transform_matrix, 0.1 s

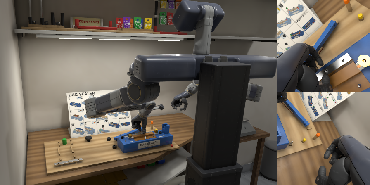R 543 -199 179, 0 0 -100, 71 71 0, 10, tips 17 30 107, 18 65 108, 7 44 74, -10 40 66, -22 39 60. L 470 80 81, -11 1 -99, -99 -11 11, 13, tips 18 -27 107, 17 -66 108, 6 -43 74, -10 -40 66, -21 -40 59. Base. Camera -736 491 657, 92 -30 -25, -30 -95 3
right matrix: -0.706 0.708 0.004 0.543 0.708 0.706 0.002 -0.199 -0.001 0.004 -1.000 0.179; gripper: 0.010; thumb: 0.017 0.030 0.107; index: 0.018 0.065 0.108; middle: 0.007 0.044 0.074; ring: -0.010 0.040 0.066; little: -0.022 0.039 0.060
left matrix: 0.108 -0.988 -0.108 0.470 -0.994 -0.111 0.014 0.080 -0.026 0.105 -0.994 0.081; gripper: 0.013; thumb: 0.018 -0.027 0.107; index: 0.017 -0.066 0.108; middle: 0.006 -0.043 0.074; ring: -0.010 -0.040 0.066; little: -0.021 -0.040 0.059
base: 0.000 0.000 0.000

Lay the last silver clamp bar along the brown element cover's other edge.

right matrix: -0.706 0.708 0.003 0.543 0.708 0.706 0.001 -0.199 -0.002 0.003 -1.000 0.179; thumb: 0.017 0.029 0.107; index: 0.017 0.064 0.108; middle: 0.006 0.044 0.074; ring: -0.010 0.040 0.065; little: -0.021 0.039 0.060
left matrix: 0.108 -0.988 -0.107 0.470 -0.994 -0.110 0.014 0.080 -0.026 0.105 -0.994 0.092; little: -0.021 -0.039 0.060
